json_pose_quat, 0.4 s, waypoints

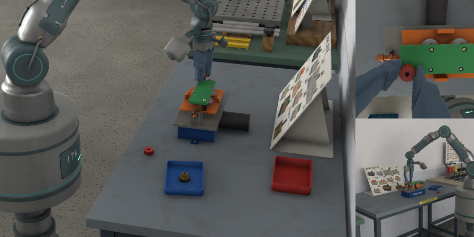R 489 336 147, -1 0 -100, -27 -96 0, 27. Base. Camera 867 -1450 941, -22 86 -46, 97 25 2
{"arm": {"position": [0.489, 0.336, 0.147], "rotation": [0.001, 0.991, -0.135, -0.003], "gripper": 0.027}, "base": [0.000, 0.000, 0.000]}

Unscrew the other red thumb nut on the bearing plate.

{"arm": {"position": [0.497, 0.337, 0.147], "rotation": [0.000, 0.981, 0.193, -0.001], "gripper": 0.040}, "base": [0.000, -0.001, 0.000]}
